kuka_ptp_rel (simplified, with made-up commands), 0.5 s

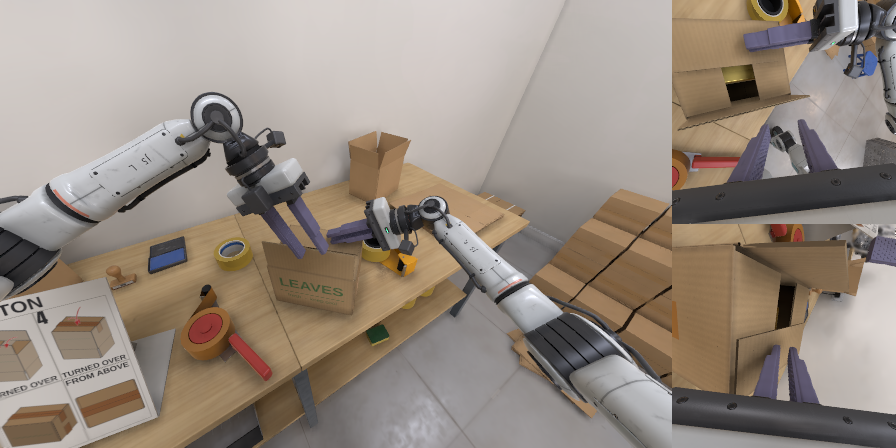R joints 53 14 -42 59 -85 64 -155, 614 43 174, 14 88 -45, 7 44 89, 13. L joints 80 37 -63 95 -78 91 -131, 466 77 273, -7 -45 -89, -15 -88 46, 44. Torso joints 369. Base. Camera 154 5 590, 78 5 -63, 7 -100 0

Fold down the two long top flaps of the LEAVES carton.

R: GRIP(14.4)
L: PTP_REL {A1 -6.56, A2 5.51, A3 3.43, A4 7.34, A5 3.96, A6 -6.75, A7 -0.22}
L: GRIP(13.5)
